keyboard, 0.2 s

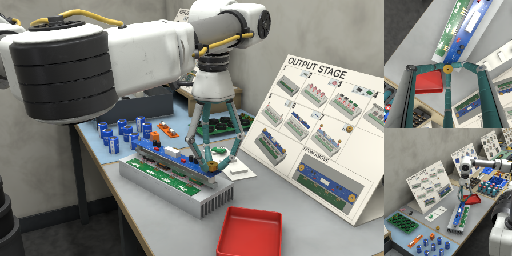R 41 363 719, 0 100 0, 74 0 67, 21, tips 0 -18 199, 15 8 199, -14 9 199. Base. Camera 1246, 0 36 93, 100 0 0

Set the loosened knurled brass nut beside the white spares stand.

> r1 x15
